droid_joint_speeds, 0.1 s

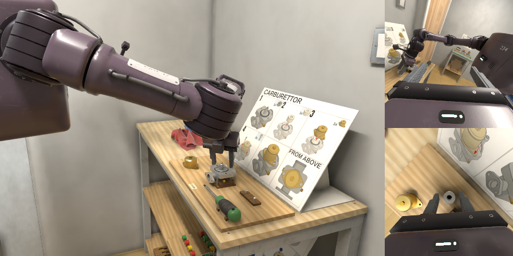R joints 65 30 -72 78 -68 -25 -88, 599 -86 42, 30 20 -93, 56 -83 0, 49. L joints 13 68 -3 112 -63 63 -118, 391 178 326, -14 -99 -7, -94 11 33, 110. Torso joints 736. Base. Camera -20 -769 427, 56 78 -28, 81 -58 1

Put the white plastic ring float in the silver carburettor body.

[-0.05, 0.01, -0.03, -0.01, 0.08, -0.01, -0.04, 0.55, 0.00, 0.00, 0.01, 0.00, 0.00, 0.00, 0.00, 0.00, 0.000, 0.000, 0.000, 0.00]
